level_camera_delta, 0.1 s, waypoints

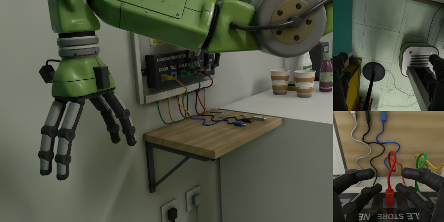R 119 167 1236, 0 100 0, -69 0 -72, 38, tips 18 -27 131, 18 27 131, -18 20 146, -18 -19 146. L -131 186 526, 0 100 0, 56 0 83, 126, tips 18 74 147, 18 -74 147, -18 -74 147, -18 74 147. Base. Camera 353, -2 24 97, 100 7 0

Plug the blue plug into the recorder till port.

R501499499500499500501t500500500i500500500m500499500r500501500 L500500499 B500500500
